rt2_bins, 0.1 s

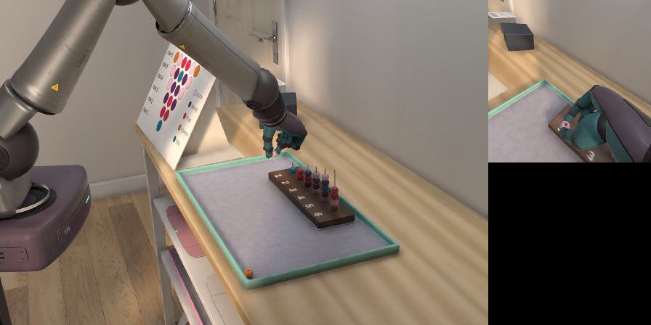R 511 339 94, -25 29 -92, 75 66 1, 3, tips 15 33 125, 16 58 126, 7 44 68, -10 41 60, -21 41 54. Camera 521 -921 598, -6 92 -39, 100 4 -5

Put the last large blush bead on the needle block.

0 138 114 133 128 128 136 255 128 128 128 128 128 128 128 128 128 128 128 128 128 128 128
